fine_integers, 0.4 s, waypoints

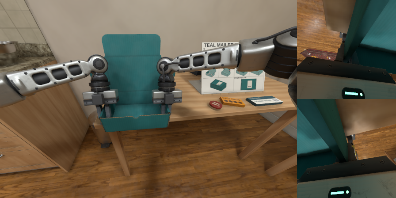R 407 -119 805, -35 1 -94, -2 -100 -1, 9. L 406 124 820, -40 0 -91, -2 -100 1, 15. Base. Head -7 36. Camera 126 -10 1119, 80 -10 -59, -12 -99 0
40667,-11905,80542,-30822,324,5537,928,40621,12381,82015,30676,-356,-6486,1470,0,0,0,-1215,6316

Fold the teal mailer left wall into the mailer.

40288,-12080,79808,-30685,285,6494,692,40749,12468,81924,30758,-255,-6588,537,-4,-2,-1,-1186,6313
